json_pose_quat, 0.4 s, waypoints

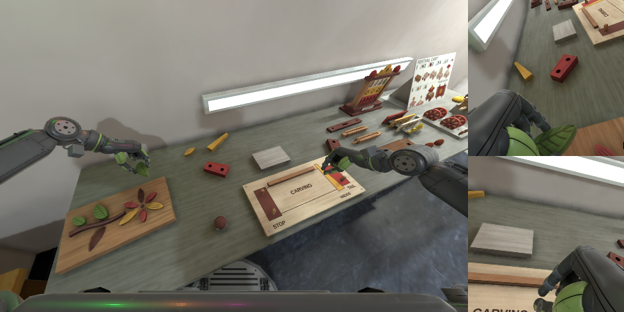R 437 -333 867, -2 37 -93, 100 4 -1, 0, tips 15 38 124, 16 56 126, 6 43 74, -10 40 66, -21 39 60. L 443 343 871, -17 -15 -97, -63 78 -1, 17, tips 15 -24 124, 16 -67 126, 7 -45 63, -10 -43 56, -22 -42 51. Base. Head 0 49. Camera 97 5 1328, 66 0 -75, 0 -100 0
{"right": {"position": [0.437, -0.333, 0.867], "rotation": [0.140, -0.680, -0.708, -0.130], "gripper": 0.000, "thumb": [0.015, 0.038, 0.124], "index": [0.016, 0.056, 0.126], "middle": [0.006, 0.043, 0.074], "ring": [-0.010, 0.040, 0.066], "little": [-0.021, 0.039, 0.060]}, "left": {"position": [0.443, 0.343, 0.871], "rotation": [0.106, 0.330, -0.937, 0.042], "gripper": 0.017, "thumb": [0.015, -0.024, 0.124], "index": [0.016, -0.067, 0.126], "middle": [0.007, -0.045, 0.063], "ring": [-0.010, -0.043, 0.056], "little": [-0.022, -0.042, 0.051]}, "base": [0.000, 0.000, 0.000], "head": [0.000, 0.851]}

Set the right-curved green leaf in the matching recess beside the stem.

{"right": {"position": [0.438, -0.336, 0.866], "rotation": [0.141, -0.680, -0.708, -0.131], "thumb": [0.015, 0.038, 0.125], "middle": [0.007, 0.043, 0.075], "ring": [-0.010, 0.040, 0.067]}, "left": {"position": [0.443, 0.340, 0.872], "rotation": [0.106, 0.330, -0.937, 0.040], "gripper": 0.001, "thumb": [0.017, -0.042, 0.120], "index": [0.018, -0.049, 0.120], "little": [-0.021, -0.041, 0.052]}, "base": [-0.008, 0.021, 0.000], "head": [0.000, 0.849]}
